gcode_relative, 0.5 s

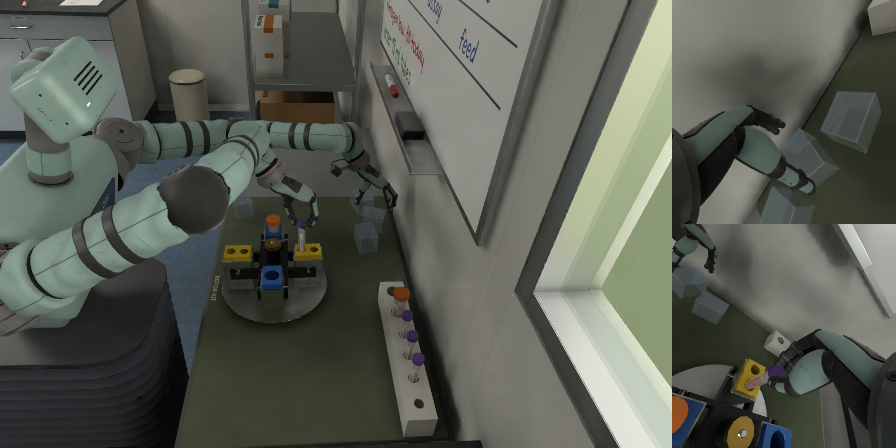R 520 64 204, 2 -2 -100, 97 -25 3, 12, tips 13 26 104, 18 53 105, 3 50 105. L 716 289 88, 0 0 -100, -95 30 0, 80, tips 12 7 104, 18 -86 105, 3 -85 105. Base. Camera 520 -719 801, 8 79 -61, 100 -6 4

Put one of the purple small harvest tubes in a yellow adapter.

T1 G91 G1 X0.7 Y-0.7 Z-40.9 A0.0 B0.0 C0.0 S0.0
T2 G91 G1 X0.0 Y0.0 Z0.0 A0.0 B0.0 C0.0 S79.4
